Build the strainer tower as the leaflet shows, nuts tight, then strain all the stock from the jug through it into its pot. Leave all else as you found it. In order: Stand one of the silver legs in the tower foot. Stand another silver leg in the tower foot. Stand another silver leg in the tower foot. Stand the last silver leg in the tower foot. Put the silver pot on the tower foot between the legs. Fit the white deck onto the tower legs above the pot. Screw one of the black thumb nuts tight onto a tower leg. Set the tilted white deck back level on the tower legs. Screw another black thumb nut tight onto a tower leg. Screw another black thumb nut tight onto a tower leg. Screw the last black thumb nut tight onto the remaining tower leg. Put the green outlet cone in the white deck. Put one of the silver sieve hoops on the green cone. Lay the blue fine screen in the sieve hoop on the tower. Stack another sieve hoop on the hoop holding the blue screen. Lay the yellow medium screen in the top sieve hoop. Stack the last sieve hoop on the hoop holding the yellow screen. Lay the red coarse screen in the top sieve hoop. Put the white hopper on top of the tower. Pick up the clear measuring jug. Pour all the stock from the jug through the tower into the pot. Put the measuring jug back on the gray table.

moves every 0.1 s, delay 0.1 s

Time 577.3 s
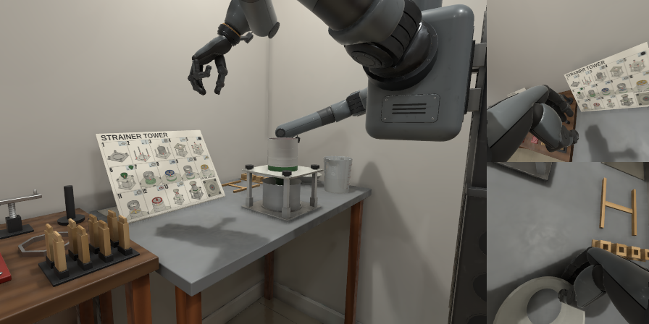C509 R558569583561577520427564477015t517531623i525563624m506561624r487540567e616485538 L476479455500600500598500482026t517475623i525433625m506432624r487460566e498433358

Rt500504500m500496500
Rt500504500i500496500m500495500
Rt500504500i500496500
Rt500504500i500496500m500495500
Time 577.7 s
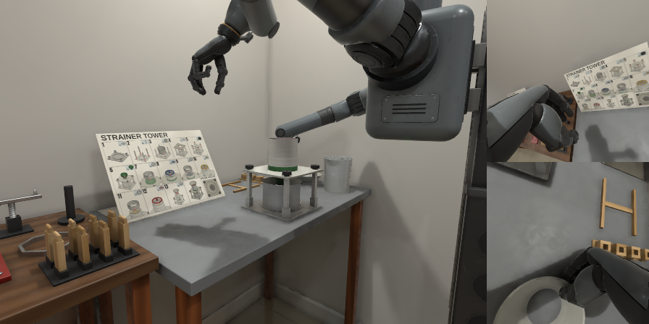C509 R558569583561577520427564477006t517536623i525559624m506556624r487540567e616485538 L476479455500600500598500482026t517475623i525433625m506432624r487460566e498433358

Rt500501500i500496500m500499500
Rt500499500i500496500
Ri500496500m500501499
Rt501509498i500498499m500495498
